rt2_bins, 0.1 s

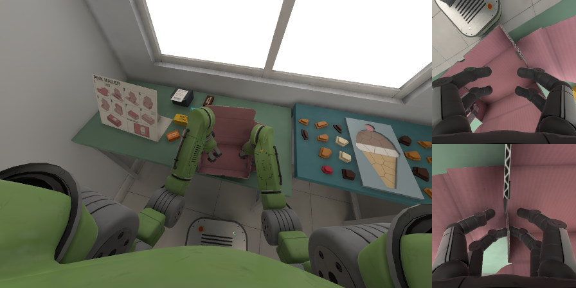R 495 -133 845, 18 0 -98, 1 100 1, 35, tips 18 -22 142, 18 29 143, -18 14 143, -18 1 137. L 438 83 920, 0 -5 -100, 62 79 -3, 39, tips 19 27 131, 18 -27 131, -18 -27 131, -18 28 131. Base. Head 6 58. Camera 99 8 1563, 53 6 -85, 11 -99 0

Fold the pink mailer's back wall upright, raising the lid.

0 128 128 128 128 128 128 182 128 128 128 128 128 128 128 128 128 128 128 128 124 133 129 128 128 142 176 128 128 128 128 128 128 128 128 128 128 128 128 128 128 128 128 128
